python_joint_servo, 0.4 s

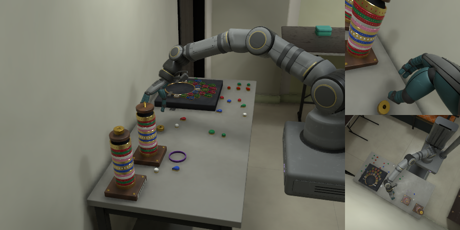R joints 38 64 28 53 18 53 -64, 629 -125 102, -5 19 -98, 86 51 6, 41, tips 13 13 104, 18 66 105, 4 67 105. Torso joints 537. Base. Camera 262 980 709, 23 -85 -48, -97 -24 -4
arm.servo_j([0.657, 1.123, 0.490, 0.919, 0.306, 0.921, -1.120])
arm.gripper.move(0.041)
arm.move_thumb(0.013, 0.013, 0.104)
arm.move_index(0.018, 0.066, 0.105)
arm.move_middle(0.004, 0.067, 0.105)
torso.move(0.537)
base.move(0.000, 0.000, 0.000)

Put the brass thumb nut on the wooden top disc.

arm.servo_j([0.660, 1.171, 0.459, 0.930, 0.229, 0.814, -1.291])
arm.gripper.move(0.040)
arm.move_index(0.018, 0.065, 0.105)
arm.move_middle(0.004, 0.065, 0.105)
base.move(0.000, 0.000, 0.001)
